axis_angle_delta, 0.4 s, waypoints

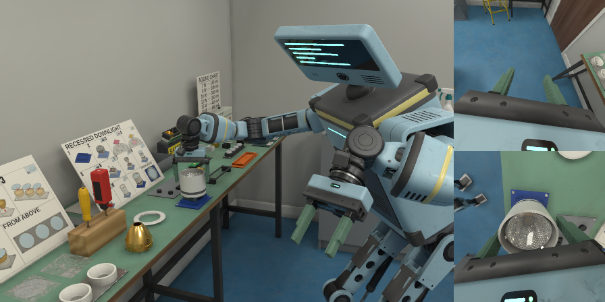R 598 -334 96, 1 0 -100, 96 -29 1, 106. L 480 524 276, 63 41 -65, 55 -84 0, 60. Base. Camera 749 1126 647, -19 -94 -29, -98 21 -3

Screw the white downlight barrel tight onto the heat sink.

right position: 0.0 0.0 0.0; rotation: 0.00 0.00 1.00 51.0
left position: 0.0 0.0 0.0
base: 0.0 0.0 0.0
